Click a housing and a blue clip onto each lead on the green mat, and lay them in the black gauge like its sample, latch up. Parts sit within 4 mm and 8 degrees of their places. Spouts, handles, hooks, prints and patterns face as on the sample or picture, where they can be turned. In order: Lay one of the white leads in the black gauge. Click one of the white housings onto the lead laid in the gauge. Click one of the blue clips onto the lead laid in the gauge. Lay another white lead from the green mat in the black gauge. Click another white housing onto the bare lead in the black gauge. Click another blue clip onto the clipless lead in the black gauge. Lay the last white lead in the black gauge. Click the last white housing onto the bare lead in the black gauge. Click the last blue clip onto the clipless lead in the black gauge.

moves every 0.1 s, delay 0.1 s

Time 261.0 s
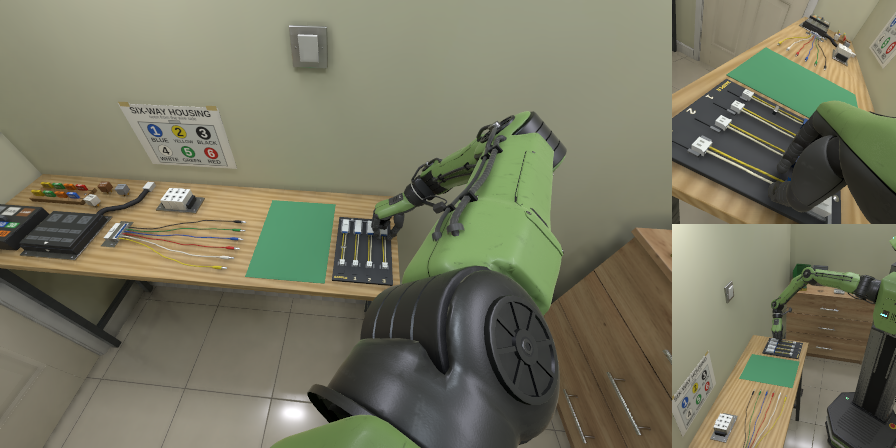C548 R535656382495599484401497510004t515532624i516560625m506544574r490540566e567558341 E445548

R500500499500500500500
hold
hold
Rt500505500i500496500
hold
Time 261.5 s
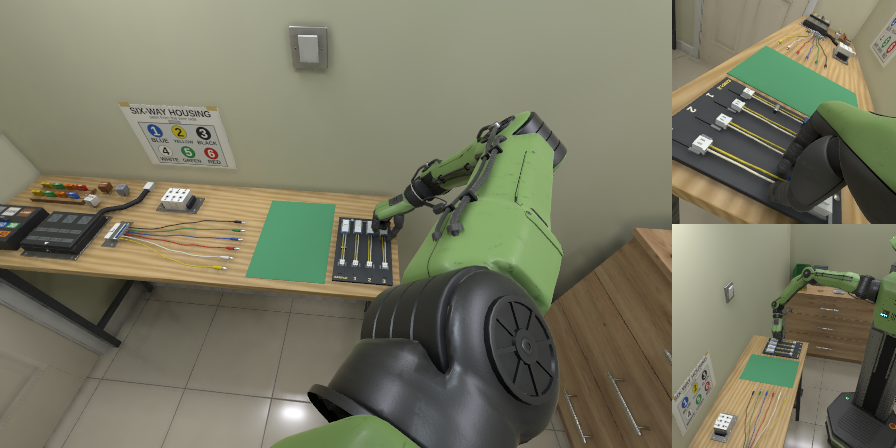C548 R535656381495599484401497510004t515533624i516560625m506544574r490540566e567558341 E445548

Rt500505500i501495500
Rt500505500i501495500
Rt500505500i501495500
Rt500505500i500495500
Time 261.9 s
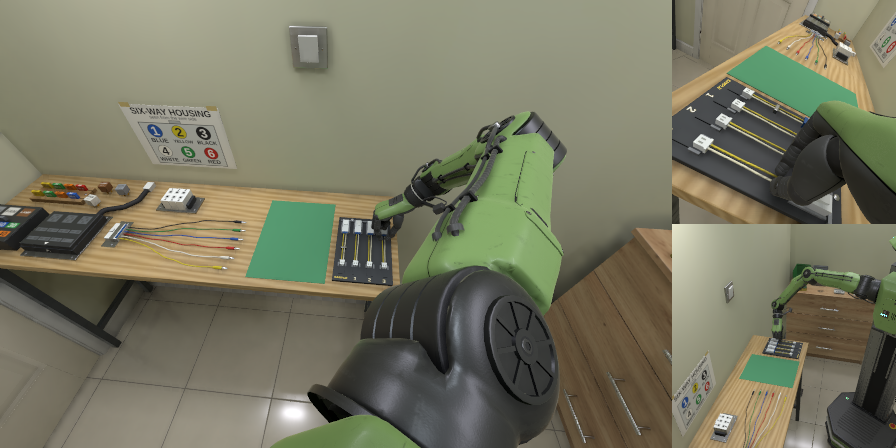C548 R535656381495599484401497510000t515539625i517555626m506544574r490540566e567558341 E445548

Rt500505498i500494498m500500499
Rt501510496i502490496m500500497r500501498
Rt501510497r500500497
Rt500512497i501492497m500500497r500500497
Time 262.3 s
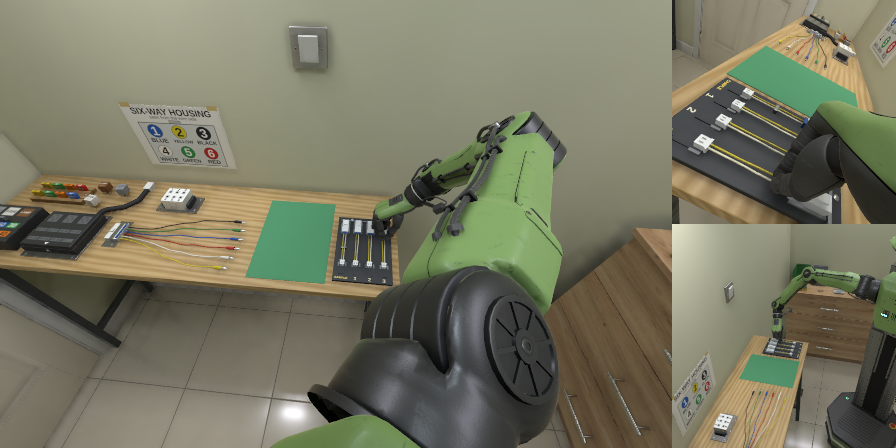C548 R535656381495599484401497510000t515539625i517549625m506544572r490540564e567558341 E445548

Rm500500498r500501498
Rt501513497m500500498
hold
hold
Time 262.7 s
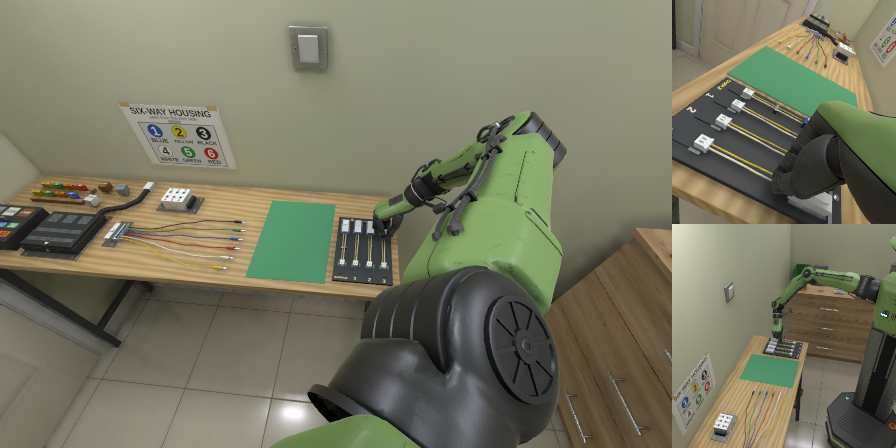C548 R535656381495599484401497510000t515539626i517549625m506544569r490541562e567558341 E445548

R500501502501500500500t501514496i501492497
R500501503501501499500m500500501
R500501504501501499500r500499501
R500501504502501499500
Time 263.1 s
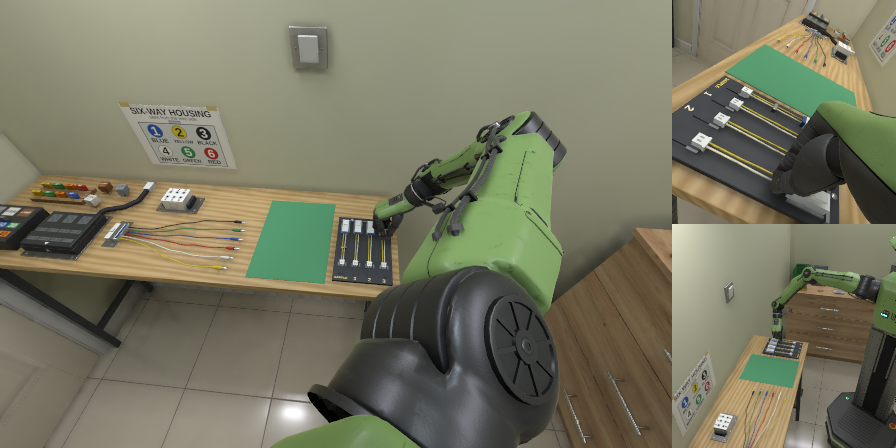C548 R535656382496599485401498511000t515539626i517549625m506544570r490541562e567558341 E445548

R500502505
R500502505502501499500
R500502507503501499500
R501503507503501499500
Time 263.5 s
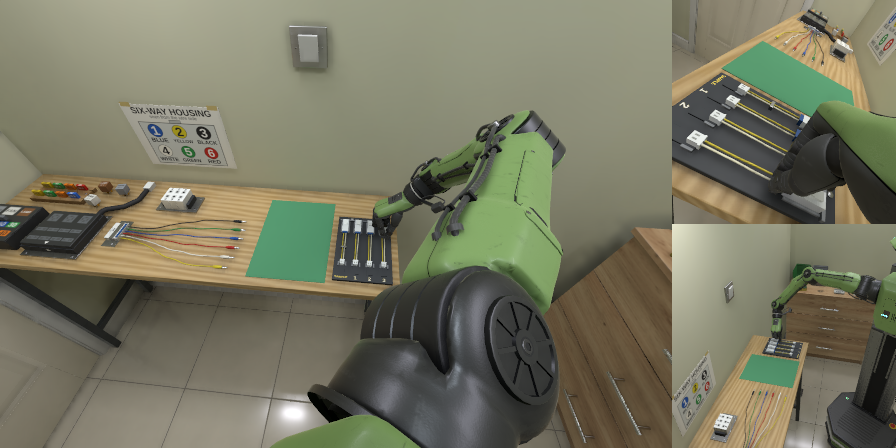C547 R535656384496599487401498511000t517539626i517548625m506544570r490540563e567558342 E445548

hold
R501503506502501499500
hold
hold
R501501502499500500500t498513497i501496499m500500501r500500501
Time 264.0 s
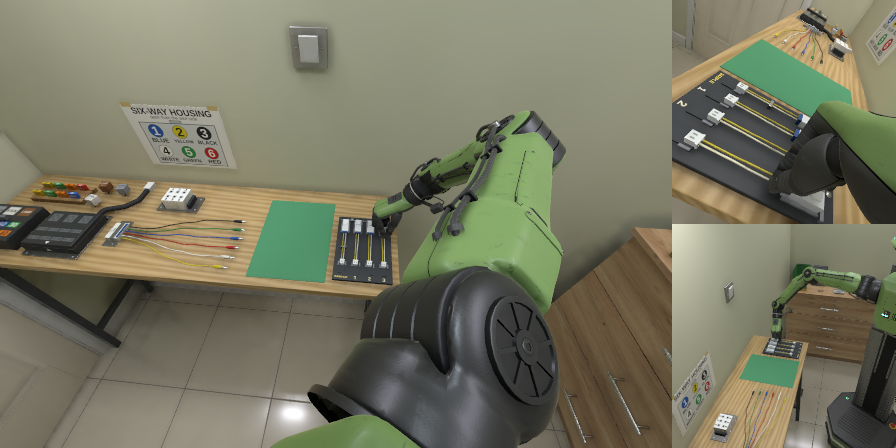C547 R535656385497599488401498512000t518538626i517548624m506544570r490540563e567558343 E445548

R501500499497499501500t498507498i500499500m500500503r500500502
R500499497497498501500t498500498i499504501r500500502
R500499495498498501500t498492498i498512501m500500502r500500502
R500498495499499501500t499494498m500500501
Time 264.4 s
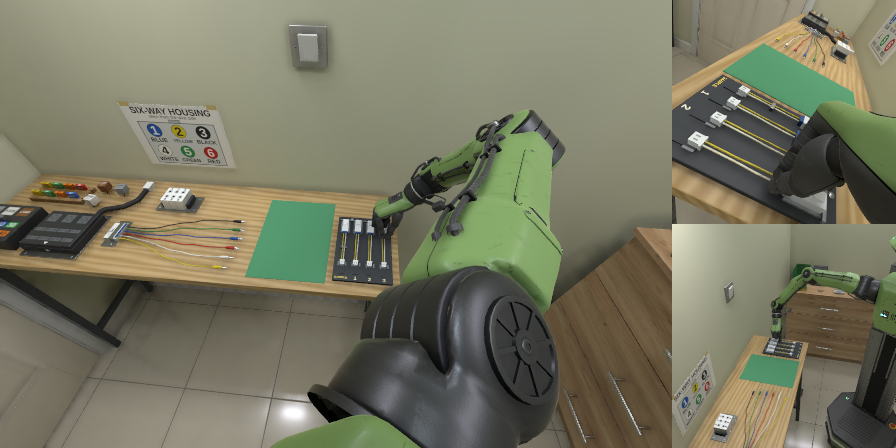C548 R535655382496599484401497510000t516537625i516552626m506544573r490540565e567558341 E445548

R500497496499500501500i499510499m500500501r500500501
Ri500504500
Ri500501500
hold
hold
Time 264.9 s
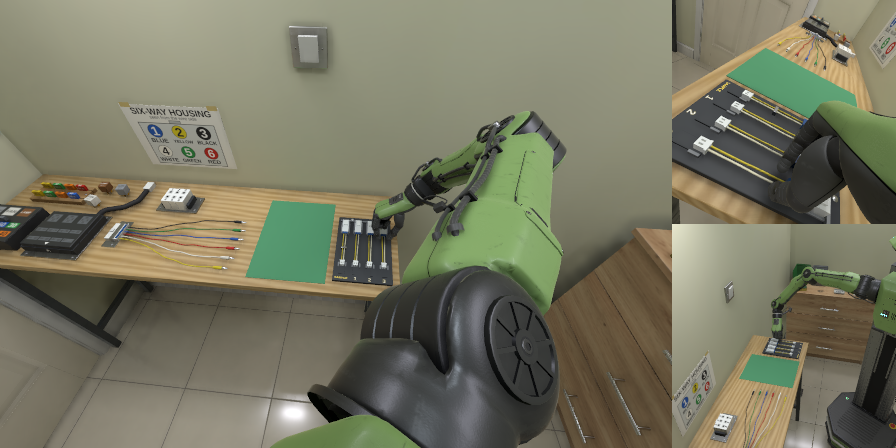C548 R535655381495598483401496510005t516533624i516561626m506544574r490540566e567558341 E445548

R500497500
R500490500e499491500
R499482499e499483500
R499477499e500478500
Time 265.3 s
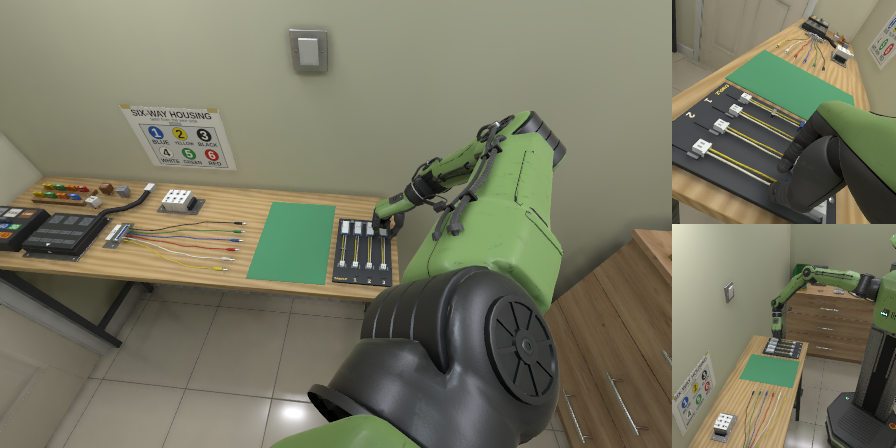C548 R535655382495598483401496510005t516532624i516561626m506544574r490540566e567558341 E445548

R500477499e500477500
R500481499e500482500
R500490499
hold
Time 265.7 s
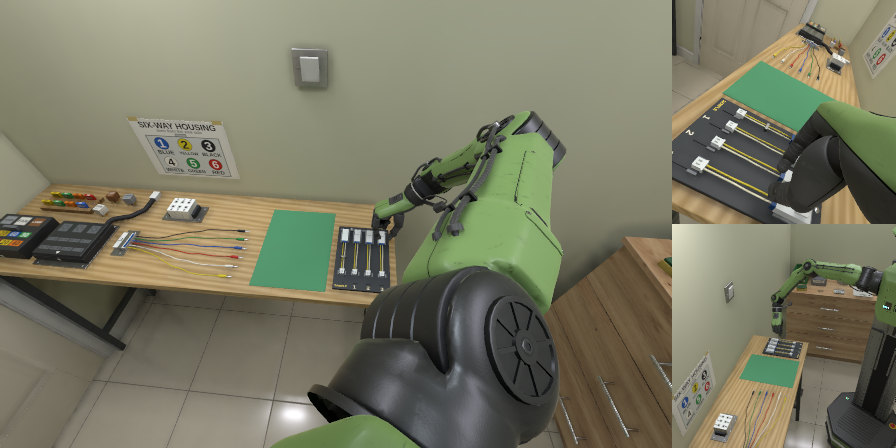C548 R535655382495598483401496510005t516532624i516561626m506544574r490540566e567558341 E445548

hold
R500499500500500500500
hold
Rt499498500i499502500
R503497499499499500500t499490500i499510500
